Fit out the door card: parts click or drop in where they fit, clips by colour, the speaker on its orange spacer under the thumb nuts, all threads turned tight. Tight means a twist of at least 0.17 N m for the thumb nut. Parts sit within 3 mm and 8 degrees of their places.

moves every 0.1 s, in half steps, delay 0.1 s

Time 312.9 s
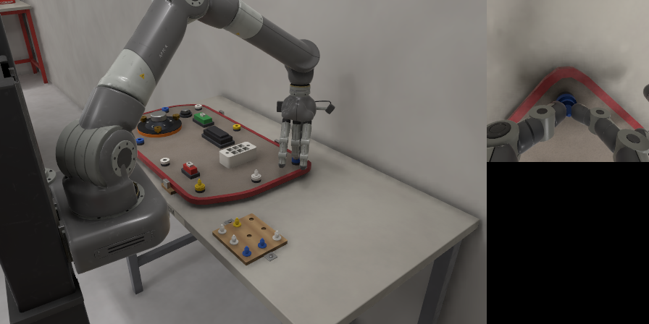C529 R534648531498599486476486404003t500486675i530595676m500513677r470595676e461533495

R498518499
R498506499
R498492499
R498492499
Rt500522489m500466481
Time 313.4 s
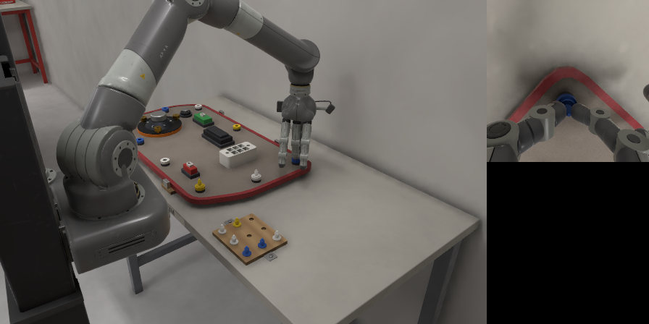C529 R534648531498599486476486404004t500486675i530595676m500513677r470595676e461533495

R500494500
hold
Rt500517492m500474487
R500496500t500506498m500491497
R500498500t500499500m500501500
Rt500498500m500502500
R498496499t500497499m500503499
R498482499t500496499m500503499
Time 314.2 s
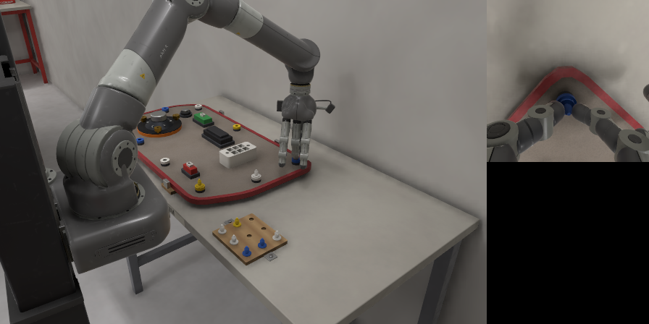C529 R534648531498599486476486404008t500484676i530595676m500515678r470595676e461533495

R500466496t500487500i500514493m500511500r500514493
R496454482500498500500i500520489m500511501r500517491
R491454463i500522486r500517490
R483470433502496501500i500515489m500504500r500516489
